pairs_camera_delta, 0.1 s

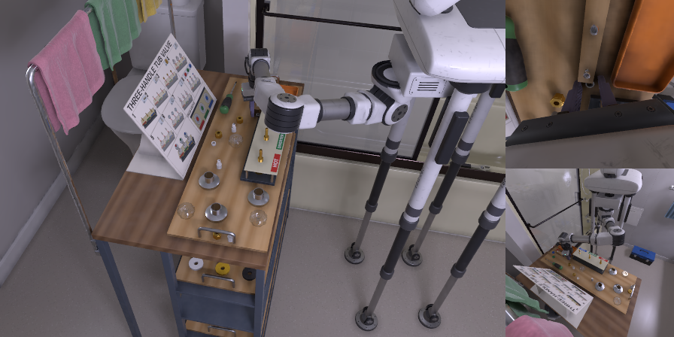R 18 -203 1678, -1 69 72, 98 -13 14, 30. Camera 1096, 2 -69 -72

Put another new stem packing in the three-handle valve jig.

position x=+0 y=+1 z=+0 grip=-6
